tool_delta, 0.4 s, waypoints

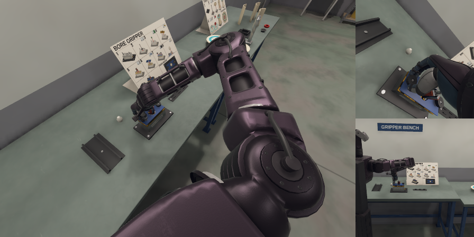R -164 512 349, 8 99 -6, -80 10 59, 19, tips 9 20 104, 20 51 105, 5 53 105, -8 34 50, -18 34 45. Base. Camera 611, 0 83 56, 100 0 0

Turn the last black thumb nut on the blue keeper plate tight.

R498500501500504538483t509529489i497484493m499486494r500501498l500500499 B500500500
